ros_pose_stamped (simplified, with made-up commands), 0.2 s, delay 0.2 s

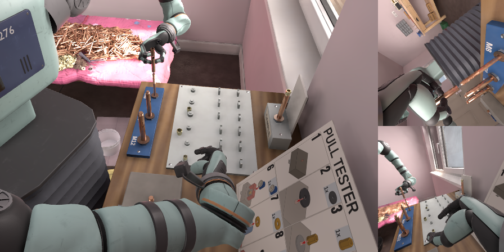R 436 95 176, -78 27 -57, 33 95 0, 21, tips 13 16 104, 13 62 106, 5 37 62. L 172 389 143, 56 -80 -19, 81 58 -7, 1, tips 15 -28 90, 16 -46 92, 5 -38 53. Base. Camera 576 -256 668, -27 64 -72, 90 43 4
right_pose: {position: {x: 0.4364, y: 0.0950, z: 0.1760}, orientation: {x: -0.147, y: -0.873, z: -0.075, w: 0.458}}
right_gripper: {position: 0.0214}
right_thumb: {thumb_x: 0.0130, thumb_y: 0.0156, thumb_z: 0.1045}
right_index: {index_x: 0.0128, index_y: 0.0624, index_z: 0.1056}
right_middle: {middle_x: 0.0052, middle_y: 0.0366, middle_z: 0.0623}
left_pose: {position: {x: 0.1718, y: 0.3892, z: 0.1427}, orientation: {x: 0.332, y: 0.697, z: -0.313, w: 0.553}}
left_gripper: {position: 0.0013}
left_thumb: {thumb_x: 0.0146, thumb_y: -0.0281, thumb_z: 0.0900}
left_index: {index_x: 0.0157, index_y: -0.0462, index_z: 0.0919}
left_middle: {middle_x: 0.0054, middle_y: -0.0377, middle_z: 0.0531}
base: {forward: 0.0000, left: 0.0000, turn_left: 0.000}

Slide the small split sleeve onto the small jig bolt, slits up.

right_pose: {position: {x: 0.4365, y: 0.0948, z: 0.1759}, orientation: {x: -0.147, y: -0.873, z: -0.075, w: 0.458}}
right_gripper: {position: 0.0211}
right_thumb: {thumb_x: 0.0131, thumb_y: 0.0165, thumb_z: 0.1043}
right_index: {index_x: 0.0132, index_y: 0.0620, index_z: 0.1052}
right_middle: {middle_x: 0.0052, middle_y: 0.0366, middle_z: 0.0626}
left_pose: {position: {x: 0.1707, y: 0.3900, z: 0.1397}, orientation: {x: 0.335, y: 0.692, z: -0.316, w: 0.556}}
left_gripper: {position: 0.0000}
left_thumb: {thumb_x: 0.0146, thumb_y: -0.0311, thumb_z: 0.0891}
left_index: {index_x: 0.0159, index_y: -0.0442, index_z: 0.0909}
left_middle: {middle_x: 0.0054, middle_y: -0.0367, middle_z: 0.0562}
base: {forward: -0.0001, left: 0.0000, turn_left: 0.000}
